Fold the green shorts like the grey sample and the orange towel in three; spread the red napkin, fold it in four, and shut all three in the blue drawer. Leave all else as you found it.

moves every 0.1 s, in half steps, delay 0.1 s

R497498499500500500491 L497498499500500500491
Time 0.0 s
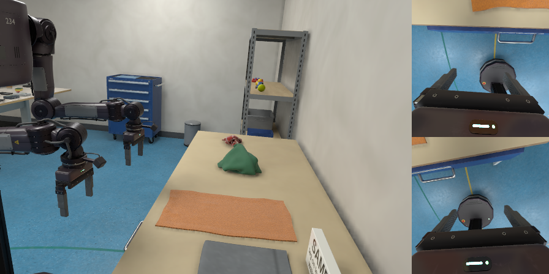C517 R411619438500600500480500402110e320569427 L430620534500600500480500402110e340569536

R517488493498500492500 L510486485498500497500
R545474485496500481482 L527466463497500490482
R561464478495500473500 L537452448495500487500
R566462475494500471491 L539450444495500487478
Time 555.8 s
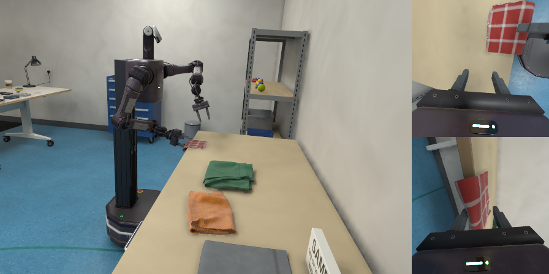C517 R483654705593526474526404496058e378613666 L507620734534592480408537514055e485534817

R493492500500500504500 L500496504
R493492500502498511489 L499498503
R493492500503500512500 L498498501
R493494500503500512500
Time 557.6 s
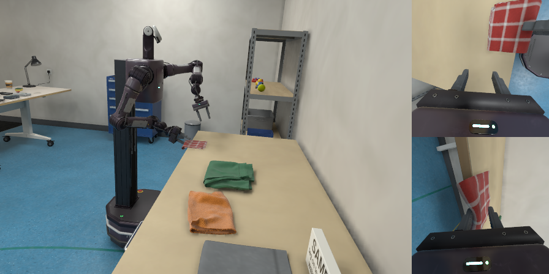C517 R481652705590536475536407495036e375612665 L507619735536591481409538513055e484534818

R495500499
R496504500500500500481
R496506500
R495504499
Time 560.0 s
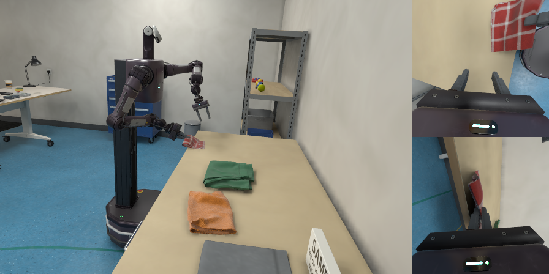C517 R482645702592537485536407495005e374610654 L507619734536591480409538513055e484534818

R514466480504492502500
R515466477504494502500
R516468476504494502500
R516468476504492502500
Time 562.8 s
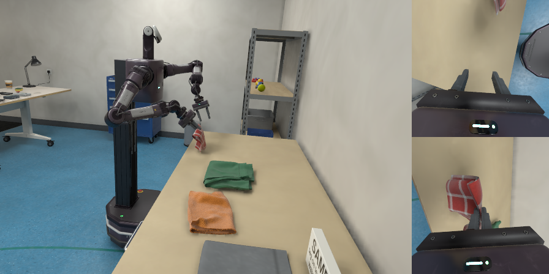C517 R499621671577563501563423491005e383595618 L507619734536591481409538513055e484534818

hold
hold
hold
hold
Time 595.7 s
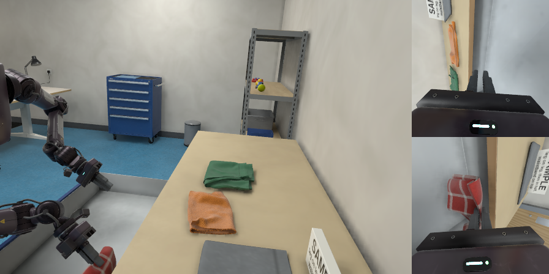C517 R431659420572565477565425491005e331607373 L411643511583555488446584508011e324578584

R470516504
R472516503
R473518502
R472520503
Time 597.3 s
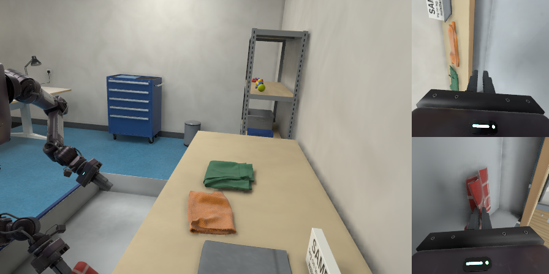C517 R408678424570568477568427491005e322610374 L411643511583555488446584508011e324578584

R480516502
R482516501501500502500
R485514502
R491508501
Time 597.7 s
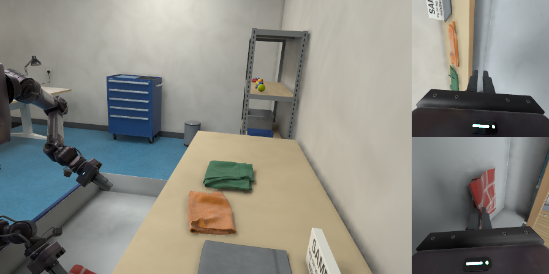C517 R405682424569569478568428490005e321611374 L411643511583555488446584508011e324578584

hold
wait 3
R498504497
R496508498501500502500
R497510499
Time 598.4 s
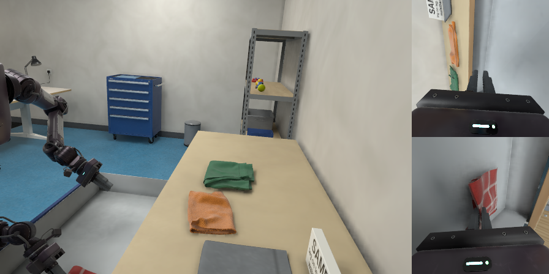C517 R404684424569569478568428490005e320611375 L411643511583555488446584508011e324578584

R497510499
R497510499
R497510499
R499510498499500503500
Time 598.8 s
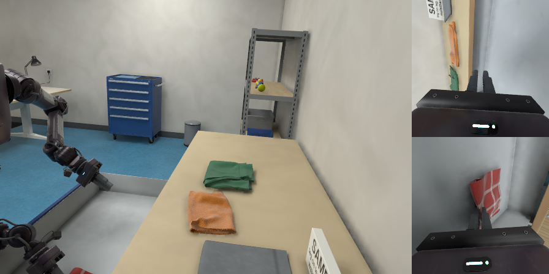C517 R404686424569569478569428490005e320611376 L411643511583555488446584508011e324578584

R499512498
R497510499
R495512499
R497498499
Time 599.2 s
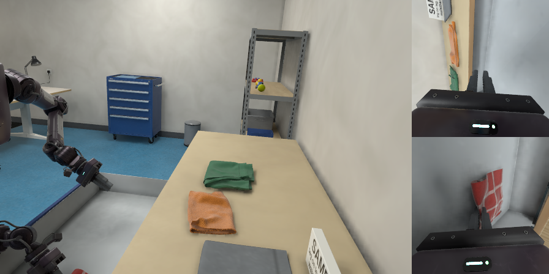C517 R404688424568569478569428490005e320612377 L411643511583555488446584508011e324578584

hold
hold
hold
R497500499
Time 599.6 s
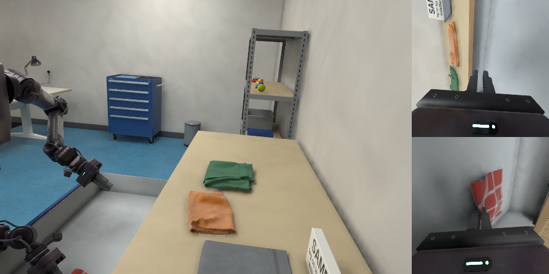C517 R404688424568570478570429490005e320612376 L411643511583555488446584508011e324578584

hold
hold
R500498500501500497500
R502496499
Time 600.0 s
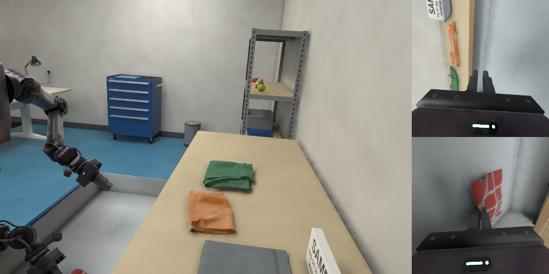C517 R404688424568570478569429490005e320612376 L411643511583555488446584508011e324578584

R505494497500500496500
R508496498
R511498498
R514498496501502497500
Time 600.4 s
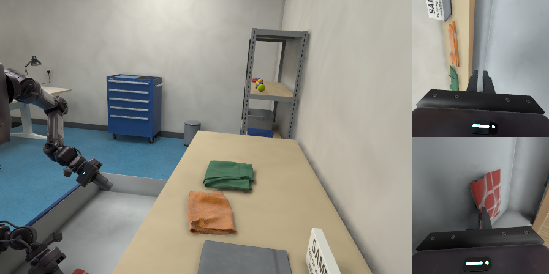C517 R405687424570568478568427490005e320612377 L411643511583555488446584508011e324578584

R518498494
R520498495499500498500
R523500496
R523500496501500497500
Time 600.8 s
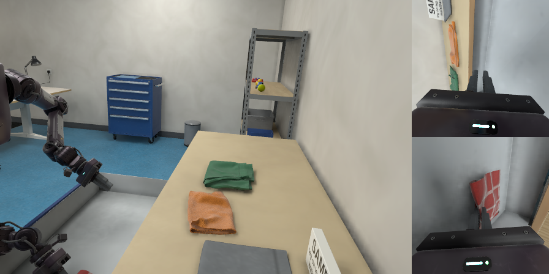C517 R410687423571567477567426490005e322612378 L411643511583555488446584508011e324578584

R523498496
R520498495
R517498497499500498500
R514498496
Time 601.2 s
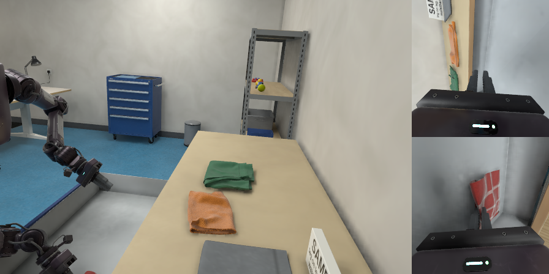C517 R415687423572566477566425490005e324612379 L411643511583555488446584508011e324578584

R511500496
R510500497
R506498499
R504498500
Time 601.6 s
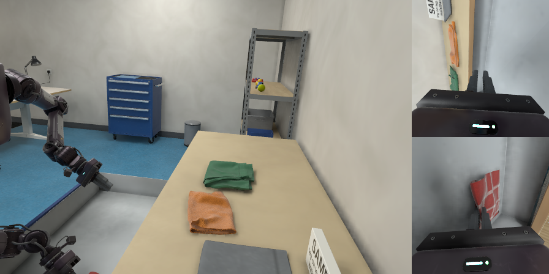C517 R418687422572565477565425490005e325612380 L411643511583555488446584508011e324578584

R502498499
hold
hold
R499496498500498500510
R503492498500498500517
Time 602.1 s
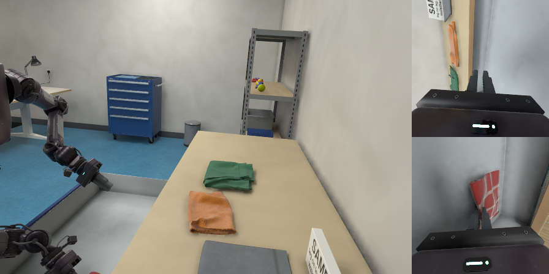C517 R419687422572565477565425490005e325612380 L411643511583555488446584508011e324578584

R503490498
R503490498500500500527
R503490498
R502490496502500499522
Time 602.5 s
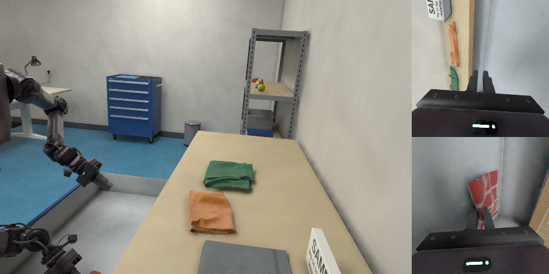C517 R420685422572565477565425491020e325611379 L411643511583555488446584508011e324578584

R501492497
R499494498
R494494501
R489496502
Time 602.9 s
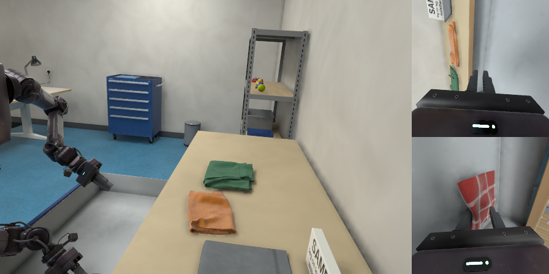C517 R420684422572565478565425490042e325611378 L411643511583555488446584508011e324578584

R481498504
R475498505
R471498506
R470498504
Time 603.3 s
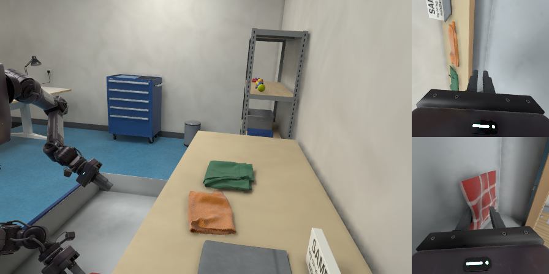C517 R417683423572565478565425490042e324611378 L411643511583555488446584508011e324578584

R471498506
R471498506
R474492506501498502500
R478482510503496501500
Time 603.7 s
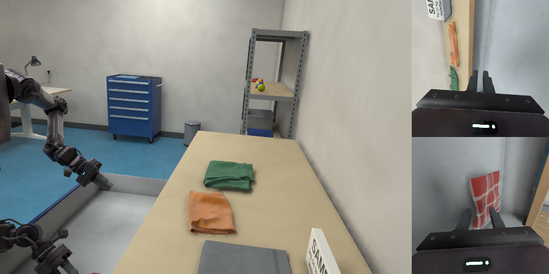C517 R410683424572565478565425490042e322611377 L411643511583555488446584508011e324578584

R482472513504496500500
R483464515504496500500
R484458516503494498500e503490482
R484456516503494498500
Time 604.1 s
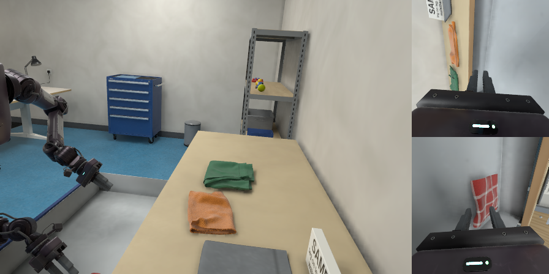C517 R406677427573566482566425490042e320610374 L411643511583555488446584508011e324578584

R489472509
hold
R500498500
hold
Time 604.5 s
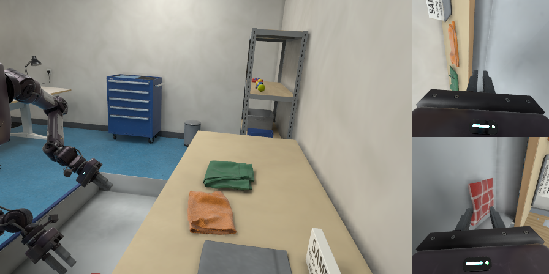C517 R404671429573566485566425491042e321609371 L411643511583555488446584508011e324578584

hold
hold
R499468505502498499492
R501436513504496495486
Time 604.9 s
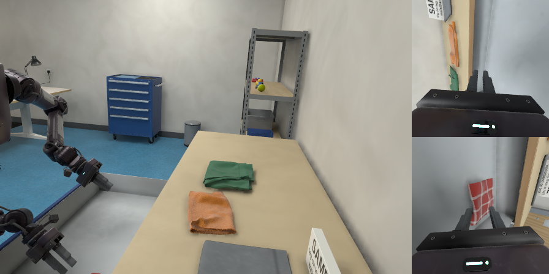C517 R404671430574566485566425491042e321609372 L411643511583555488446584508011e324578584

R505426516503496494500
R505428516504496495483
R508428518504496495500
R513428518502496496492
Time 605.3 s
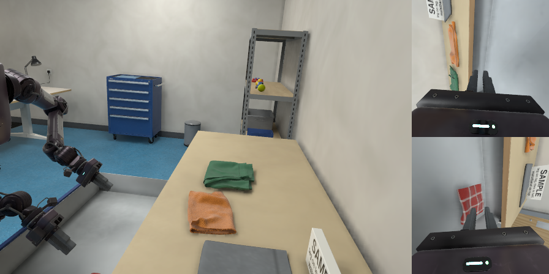C517 R405654433576564490563423491020e323608370 L411643511583555488446584508011e324578584

R518428519502496496500e531494505
R519436517502496496500e531494505
R512462509
R504486502502500499500
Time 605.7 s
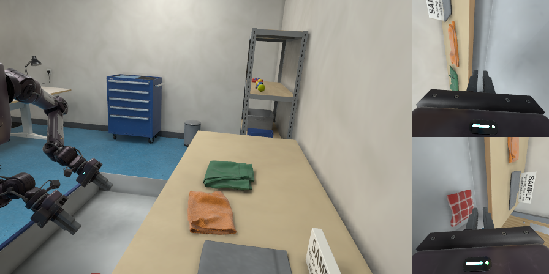C517 R409640438578562493562422491012e328607371 L411643511583555488446584508011e324578584

hold
hold
hold
hold
B502503500
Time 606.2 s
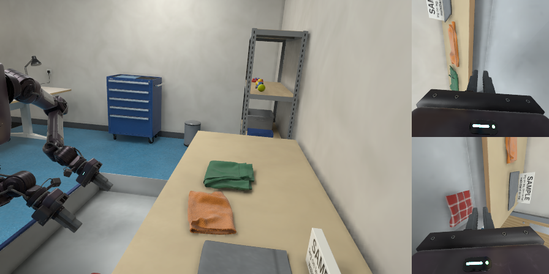C517 R410640438578562494561422491012e329607371 L411643511583555488446584508011e324578584

B507510500
B514521500
B521532499
B526541499
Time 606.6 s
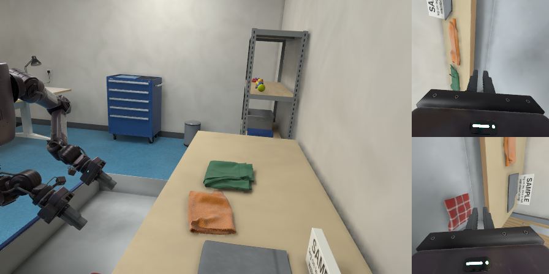C517 R414639442578562494561421490012e333607375 L416642515583555489446584508011e327578588

B530547499
B533550499
B533551499
R496498498 B531549500
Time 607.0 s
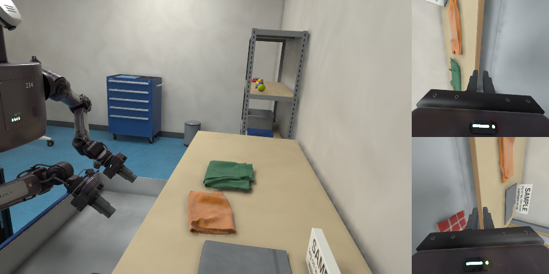C517 R432640462578562493561422490012e348607393 L433643535583555488446584508011e343578606

B528543500
B524536499
B518528499
B511518500
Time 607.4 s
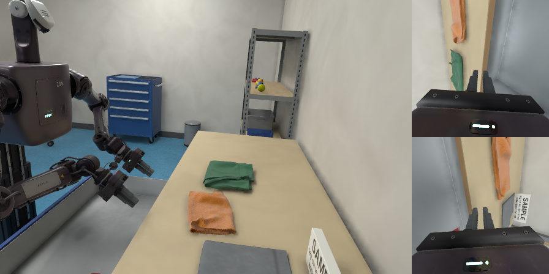C517 R446640479578562493561422490012e363607411 L448643552583555488446584508011e359578624

hold
hold
hold
hold
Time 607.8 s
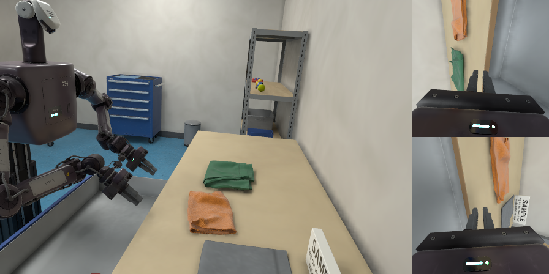C517 R448639481578562493561422490012e367606414 L449642554583555488446584508011e362578628

hold
hold
hold
hold
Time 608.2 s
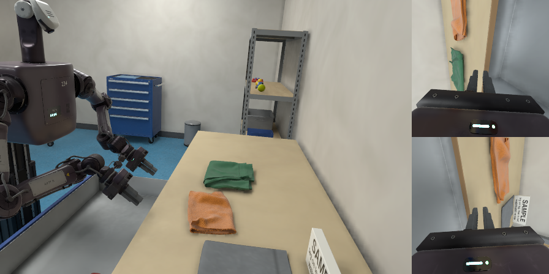C517 R448640481578562493561422490012e367607415 L450643554583555488446584508011e362578628

hold
hold
R528492500501500506503 L531490482500502507503
R559486502503498510500 L566480466498504513500
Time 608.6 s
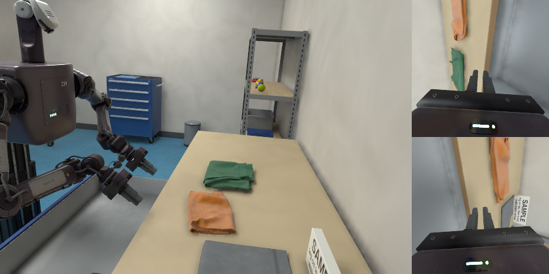C517 R449640481578563493562422490012e367607415 L450643553582556488445583508011e362578628

R570488501503498512500 L579478461499502514500
R563490497503498512497 L574480461500502516500
R561490497504498511500 L568480462500504516495
R561492497504498511500 L565484464500504516494
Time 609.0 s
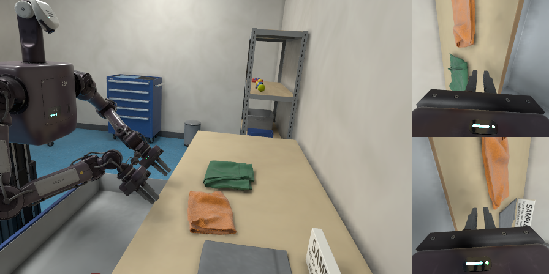C517 R464637481572570495569428489015e366609419 L468638545575564486436577509014e370584623

R562494498503498512500 L564488462500504516500
R562498498503498512500 L564492462499504514500
R559498498503498512500 L564496462499504514500
R557498499503498512500 L561496462500504516500
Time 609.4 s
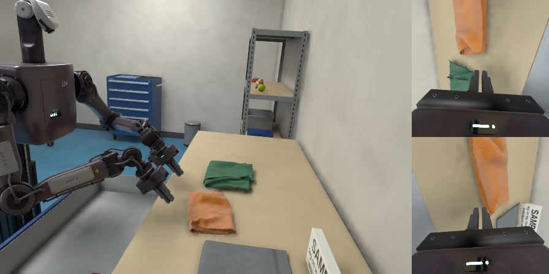C517 R478637481564577498576436489007e367614435 L483636537567572484428569510006e381598609

R557500499504500511500 L558498464501504518500
R556502497504500514500 L558502464501502518500
R555506498502500515503 L556504465503500517500
R555508498503500512493 L554504466504500519494
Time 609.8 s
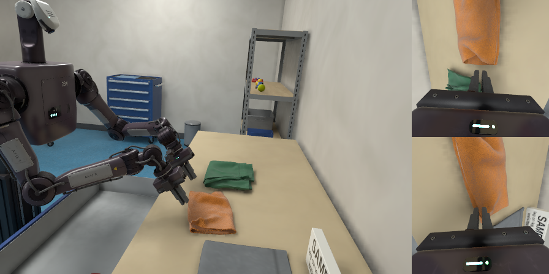C517 R492637481555583500583445488007e377612448 L497636529557581483420559511006e396603591

R554510496503500512500 L554504466504500519500
R552512497501500513500 L552506467503500517500
R552516497502500515500 L551510468503500517500
R547516498503500512500 L546510471502500515500
